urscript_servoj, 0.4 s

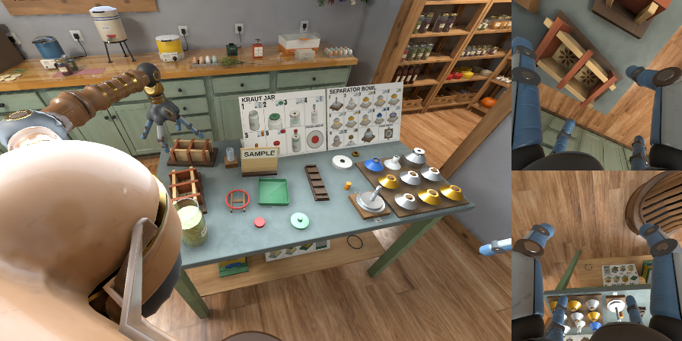R joints 62 78 -67 117 89 -115 -38, 584 -343 231, 0 0 -100, 0 100 0, 195, tips 0 -110 179, 109 0 179, 0 109 179, -109 0 179. L joints 92 90 -91 75 93 -88 18, 502 841 120, 3 -4 -100, -82 -57 0, 145, tips 0 82 179, 137 0 165, 0 -82 179, -136 0 166. Torso joints 297. Base. Head 37 44. Camera 101 52 685, 57 44 -70, 61 -79 0
servoj([1.0898, 1.3669, -1.1763, 2.0423, 1.5602, -2.0114, -0.6615]) # right
rq_move(0) # right
set_thumb([0.000, -0.110, 0.179]) # right
set_index([0.109, 0.000, 0.179]) # right
set_middle([0.000, 0.109, 0.179]) # right
set_ring([-0.109, 0.000, 0.179]) # right
servoj([1.6023, 1.5716, -1.5939, 1.3076, 1.6191, -1.5300, 0.3150]) # left
rq_move(66) # left
set_thumb([0.000, 0.082, 0.179]) # left
set_index([0.137, 0.000, 0.165]) # left
set_middle([0.000, -0.082, 0.179]) # left
set_ring([-0.136, 0.000, 0.166]) # left
set_torso([0.297])
set_base([0.000, 0.000, 0.0000])
set_head([0.6523, 0.7679])

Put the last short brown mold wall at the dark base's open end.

servoj([1.0870, 1.3723, -1.1703, 2.0403, 1.5666, -2.0145, -0.6588]) # right
servoj([1.5974, 1.6450, -1.5504, 1.2917, 1.6797, -1.5948, 0.3086]) # left
rq_move(61) # left
set_thumb([0.000, 0.085, 0.179]) # left
set_index([0.147, 0.000, 0.157]) # left
set_middle([0.000, -0.084, 0.179]) # left
set_ring([-0.146, 0.000, 0.158]) # left
set_torso([0.292])
set_base([0.000, 0.000, 0.0001])
